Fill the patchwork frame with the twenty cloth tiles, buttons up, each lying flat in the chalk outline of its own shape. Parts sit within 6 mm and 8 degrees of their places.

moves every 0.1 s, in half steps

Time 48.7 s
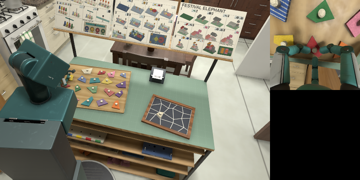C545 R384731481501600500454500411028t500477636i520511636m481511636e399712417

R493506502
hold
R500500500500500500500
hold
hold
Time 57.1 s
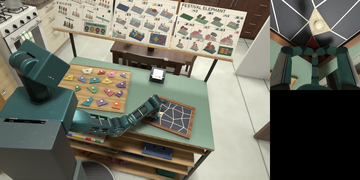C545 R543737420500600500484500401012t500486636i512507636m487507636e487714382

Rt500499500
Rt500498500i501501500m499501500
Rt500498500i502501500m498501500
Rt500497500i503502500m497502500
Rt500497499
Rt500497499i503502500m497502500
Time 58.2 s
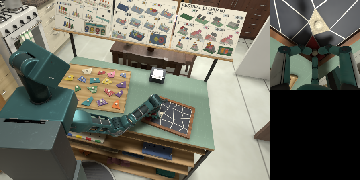C545 R543735420500600500484500401022t500481635i516509636m482510636e488713382

R472458522500488500500t500496501
R450460544502480500500
R433466564502474499500i501500501
R422472584507470498500
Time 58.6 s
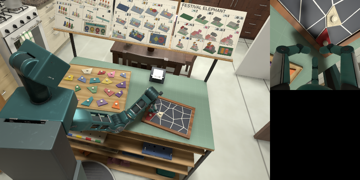C545 R533727428501600501497501400029t500477636i520511636m480511636e487711388

R418478593509468496500
R413486596509466496500
R412494594507464498500
R408498591504464499500
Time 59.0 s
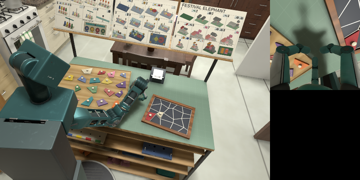C545 R516723448503600507521506402029t500477636i520512637m480511636e480712398

R403498588504464499500
R398498582504464501500
R396498580502464500500
R395500578500462500500
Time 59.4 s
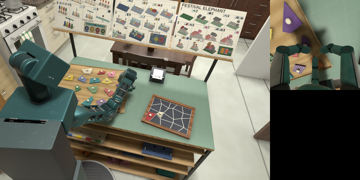C545 R495723465501600509545508411029t500477636i520512637m480511636e471712408

R393500575498460500500
R392502573498458500500
R390502572496458499500
R389504570496456499500
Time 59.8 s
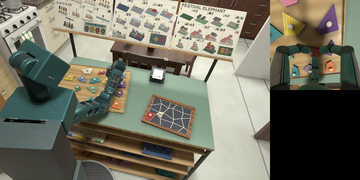C545 R473723480500600507569505428029t500477636i520512637m480511636e461708419

R387506567494454499500
R386512563492452498500
R389518560492452498500
R404522555494460499500
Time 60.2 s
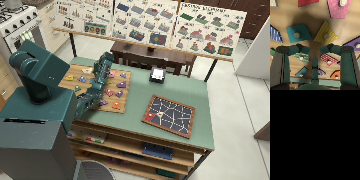C545 R450726494500600501589500455029t500477636i520512637m480511636e449700429

R426524550498470500500
R452522536500480500500
R474520521502488500500
R489512510
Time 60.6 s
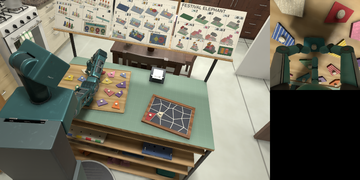C545 R438731501500600499595499470029t500477636i520512637m480511636e443693435

hold
R500502500
hold
hold
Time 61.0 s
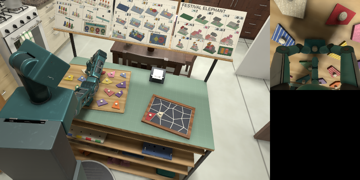C545 R438731502500600500596500471029t500477636i520512637m480511636e442693434

hold
R500516502
R499530504
R500532502
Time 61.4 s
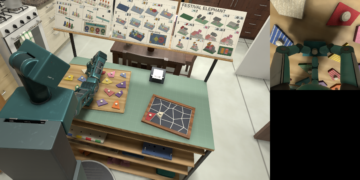C545 R438735502500600500596500470029t500477636i520512637m480511636e442694434

R500522500t500503500i497498500m502499500
Rt500505500i495497500m504497500
R500502500t500505500
Rt500504500i495497500m504497500
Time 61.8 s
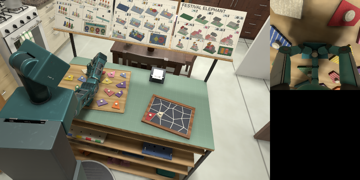C545 R438737502500600500596500470020t500482636i516509637m484509637e442695434

Rt500503500i495497500m504497500
Rt500503500m504497500
Rt500504500i495497500m500500499
Rt500499500i499499499m501499499
Rt500504496i492495494m508495494
